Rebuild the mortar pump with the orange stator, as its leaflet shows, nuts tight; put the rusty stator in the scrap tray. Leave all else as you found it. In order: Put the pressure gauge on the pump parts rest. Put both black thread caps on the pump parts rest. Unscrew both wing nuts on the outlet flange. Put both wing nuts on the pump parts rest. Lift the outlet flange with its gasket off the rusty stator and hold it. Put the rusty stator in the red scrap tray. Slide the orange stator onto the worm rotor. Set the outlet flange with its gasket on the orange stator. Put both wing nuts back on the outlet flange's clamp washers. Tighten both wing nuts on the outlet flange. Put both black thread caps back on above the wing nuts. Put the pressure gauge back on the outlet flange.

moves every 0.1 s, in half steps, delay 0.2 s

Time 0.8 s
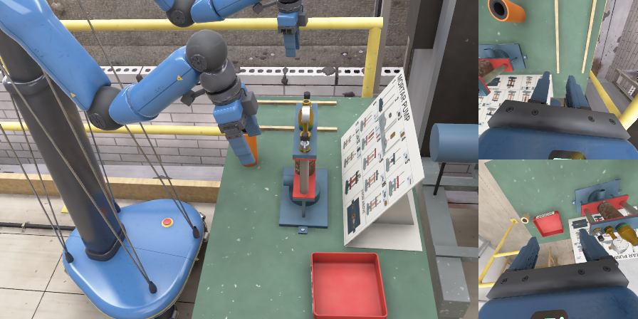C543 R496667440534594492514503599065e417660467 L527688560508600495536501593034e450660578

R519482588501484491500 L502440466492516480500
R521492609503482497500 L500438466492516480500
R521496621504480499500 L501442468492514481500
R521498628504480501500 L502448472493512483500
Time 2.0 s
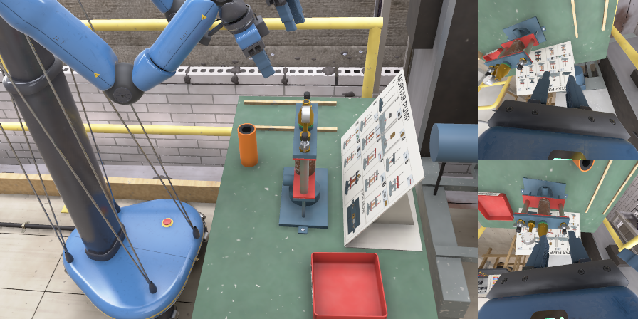C543 R507661498538592507482500598040e423659488 L528661545534592479557498582034e449660574

hold
hold
B501497502
B503488507
B505475514
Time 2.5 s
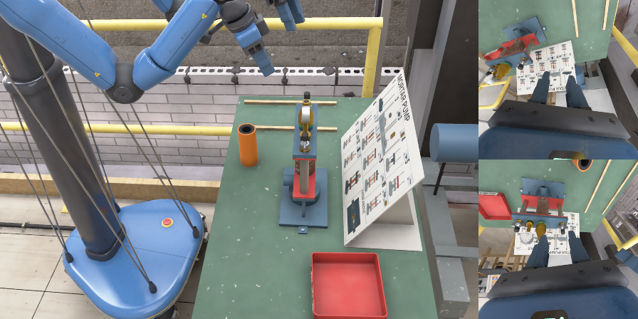C543 R507661498538592507482500598040e423659488 L528661545534592479557498582034e450659574

B508464521
B510454526
L499498488 B512446530
B514441534
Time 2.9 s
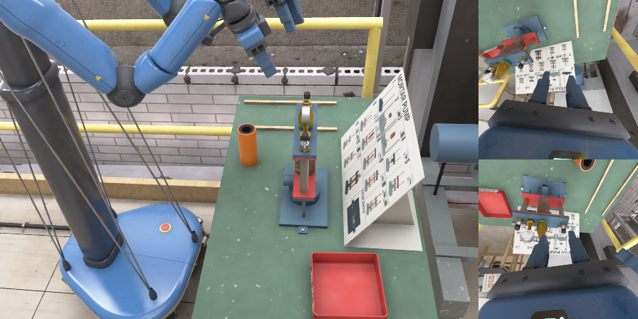C543 R508661492538592509476501597040e425659477 L527661540535592480552498585034e447659564

B515440536
B515440536
R503500504 B514442534
B513446531
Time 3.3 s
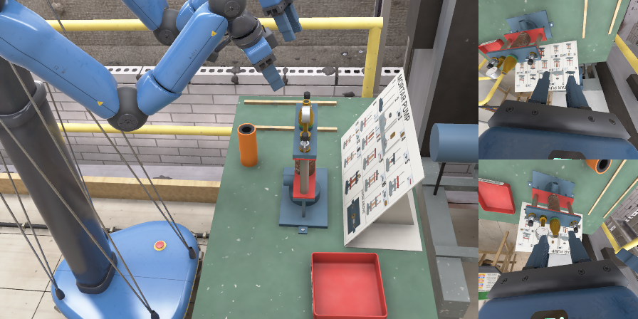C543 R511661480537592513467500594040e431659456 L525661530537592484544498590034e443659545

B511454527
B508464521
B505474515
B503486508
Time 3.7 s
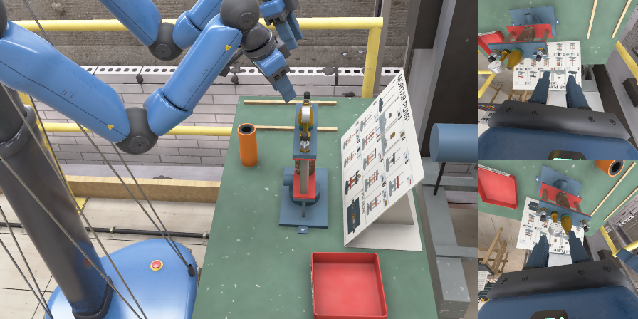C543 R516661470536592517458500591040e438659440 L525661521538592488535498593034e442659530

hold
hold
hold
hold
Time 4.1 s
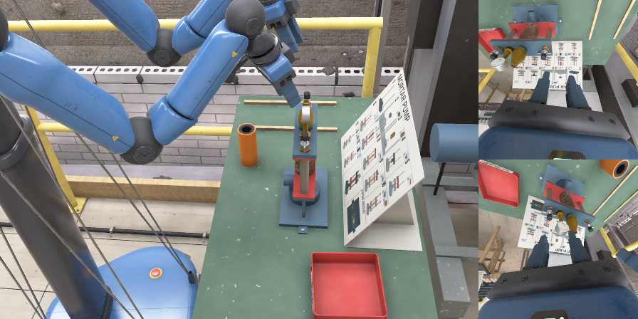C543 R517661468535592517457500590040e439659437 L525661519538592488534498594034e442659527

hold
hold
hold
hold
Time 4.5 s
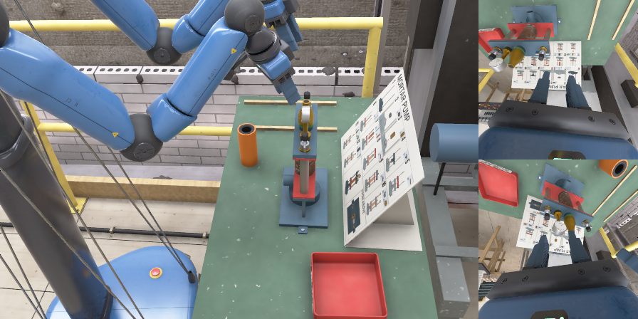C543 R517661468535592517457500590040e439659438 L525661519538592488534498594034e442659527

hold
hold
R502502502498492502500
R506506502494480504500
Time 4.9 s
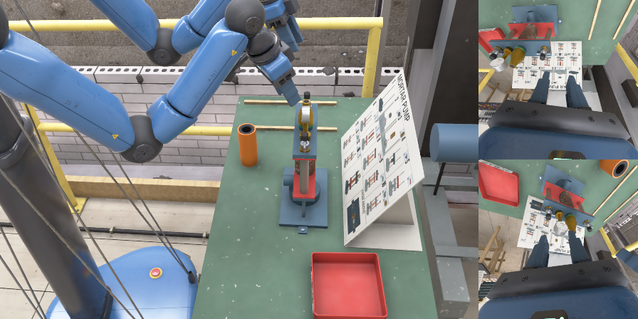C543 R517661469535592517457500590040e439659437 L525661520538592488534498594034e442659527

R512510506490468504500
R516514511486458505500
R521518515482446505500
R525520517478436505500
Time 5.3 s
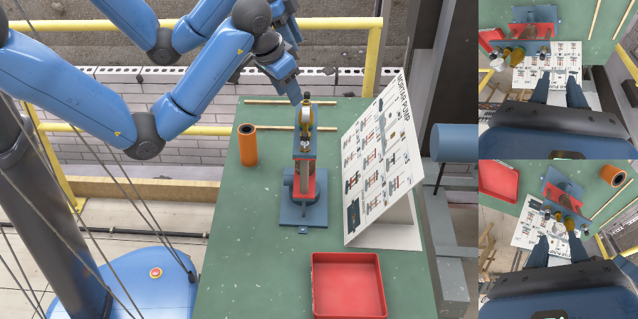C543 R520664470528594517437504578040e443656438 L525661519538592488534498594034e442659527

R525520515476434505500
R524520513476436507500
R520518511478444507500
R514516509480454509500
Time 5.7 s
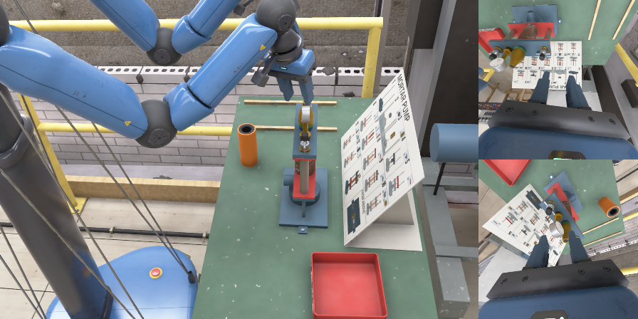C543 R525668474516598512408511538040e450649442 L525661520538592488534498594034e442659527

R508520504484472511500
R502526502488486512500
R498530500493494514500
R496534498494500512500
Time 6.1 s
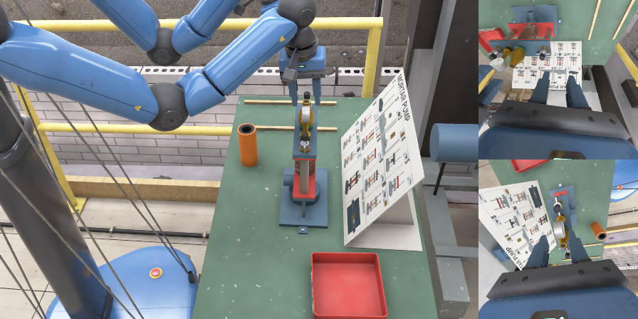C543 R528673475507600503401507514040e455644446 L525661520538592488534498594034e442659527

R498530498
R498526500500500502468
R498514500
R500504500
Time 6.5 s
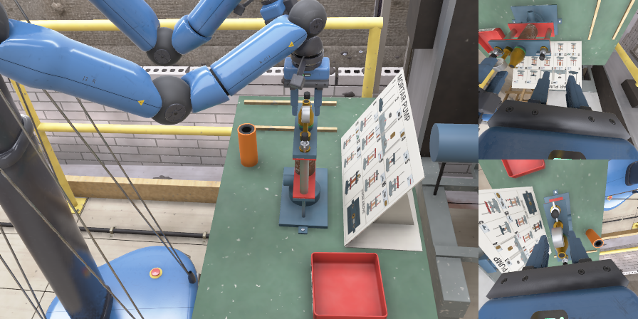C543 R527680475500600500401500513040e456643446 L525661520538592488534498594034e442659527

hold
hold
hold
hold
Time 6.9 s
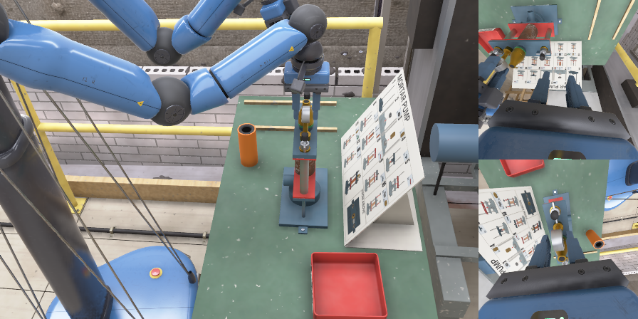C543 R527681475500600500401500513019e456643446 L525661520538592488534498594034e442659527

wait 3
R500482500
R500466500500500498500
R500458500502500492500
R502466500505500486500
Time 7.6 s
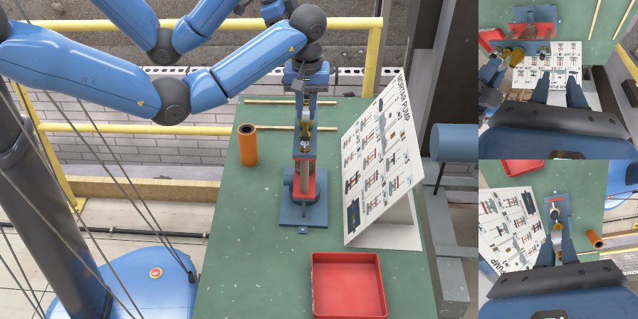C543 R527679475500600500401500513017e456642446 L525661520538592488534498594034e442659527

R500480500
R500492500502500498500
hold
hold
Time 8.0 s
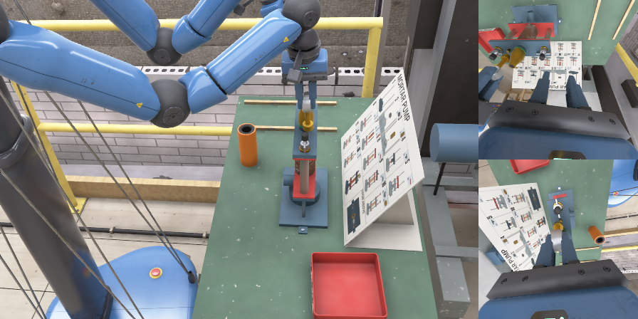C543 R527673475506600503401506513017e455644445 L525661520538592488534498594034e442659527

R486498503502500494500
R468496507505500486500
R446498510507500482500
R430500511509500482500
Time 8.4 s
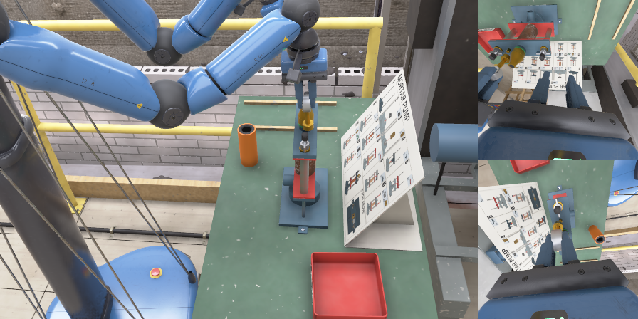C543 R525673476512599505401511513017e451648445 L526662520538592488534498594034e442659527

R420514507508500488500
R418532503
R428558495498500506500
R440578488493500516500
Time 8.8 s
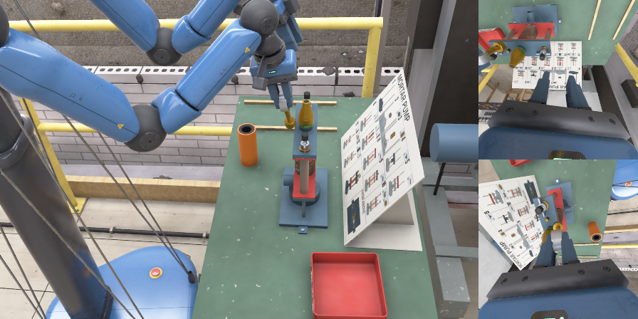C543 R510675477521597510403520514017e435660441 L525661520538592488534498594034e442659527

R449600482489500524500
R453616476487500526500
R455624474491500518500
R457626474
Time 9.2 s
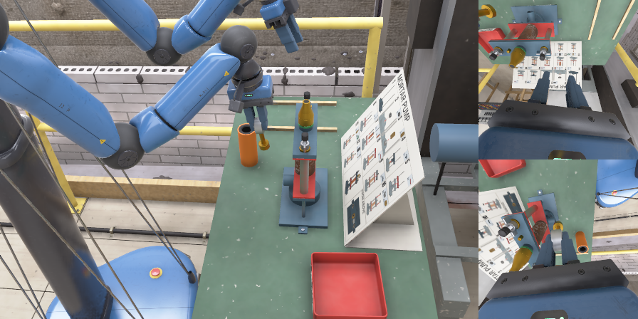C543 R497694474508600504401507513017e426665437 L525661520538592488534498594034e442659527

R459624475498500502500
R461618475
R465604479500500502500
R473586483
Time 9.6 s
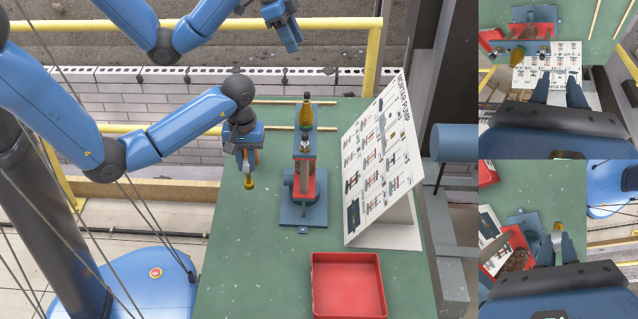C543 R487725468501600500401501513017e415670432 L525661520538592488534498594034e442659527

R484566491
R490552494498500500500
R496538498
R498526500
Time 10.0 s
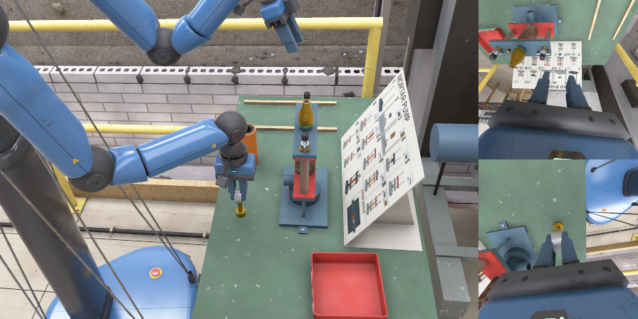C543 R483741465500600499401500513017e412671430 L525661520538592488534498594034e442659527

R500514500
R500504500502500500523
R500500500
R500500500500500500500
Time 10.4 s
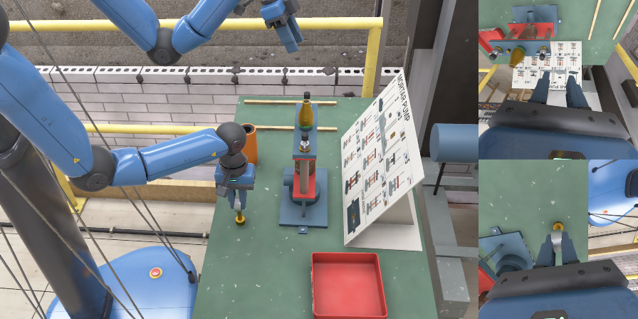C543 R483745465500600500401500513017e413670430 L525661520538592488534498594034e442659527

hold
hold
hold
hold
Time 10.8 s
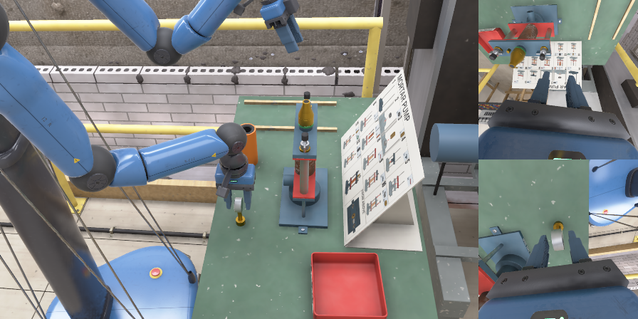C543 R483745465500600500401500513040e413670430 L525661520538592488534498594034e442659527

hold
R498476500 L500502496500502502500
R500452500500500500494 L502508494502504502500
R504440500500506500500 L504512492504504504500
R512434500500514500500 L504514488504506506500
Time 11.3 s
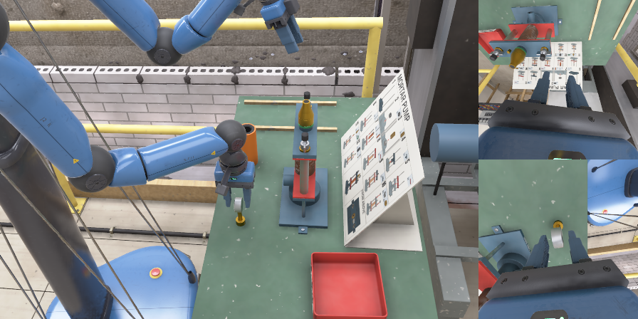C543 R483740465500600500401500513040e412671430 L526662519537592488535498594034e442659527

R524418499500526500500 L505518484504508508500
R534400501500538500500 L507524482504508510500
R540384501500546502500 L509528480506510512500
R544378500500548500500 L509530478509512514500
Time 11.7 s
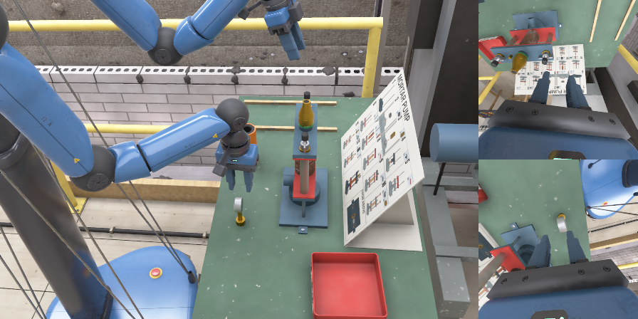C543 R488722465501600500405501532034e415670431 L527667516531595490540497592034e444658525

R546376502506550492500 L509534476509514516500
R548380504509550484500 L509536474509514518500
R556394502513550481500 L509532474509514518500
R566414502513550483500 L507530478509514518500
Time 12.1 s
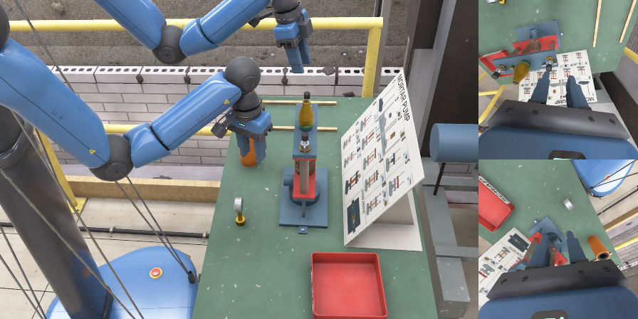C543 R498695466508600503423504564034e425666434 L529674511518598493549497587034e449655522

R580442499508546496500 L507526480509512516500
R588468499500538508500 L507524484507510514500
R584488499497532518500 L506522490505506514500
R570502499495528522500 L504518494502504512500
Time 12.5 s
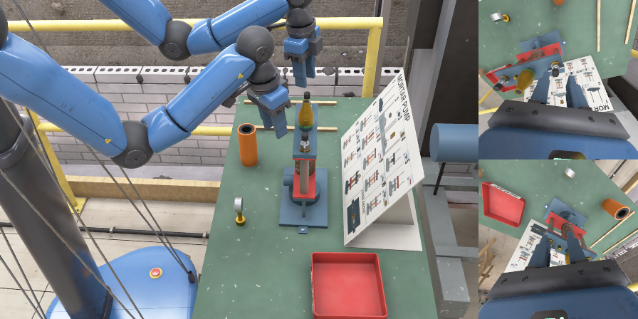C543 R517681466511599504452502588034e439658438 L531681506504600499558499581034e454650519

R546512498495520516500 L500518496502502506500
R524522497496510510500 L498518496
R506532498 L496526498
R498534500500500500473 L498530500500500500474
